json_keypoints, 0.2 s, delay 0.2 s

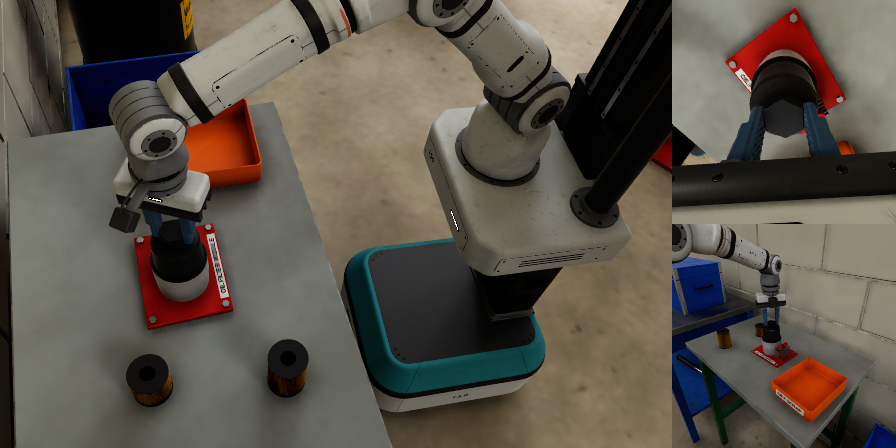R 664 186 153, -1 -1 -100, 92 -40 0, 36. Camera 605 702 906, -19 -54 -82, -98 20 10
{"arm": {"points": [665.2, 187.3, 272.7, 639.0, 197.4, 152.8, 689.9, 175.2, 152.7]}}

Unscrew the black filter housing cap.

{"arm": {"points": [665.4, 187.5, 272.5, 655.1, 189.5, 152.6, 674.2, 183.5, 152.5]}}
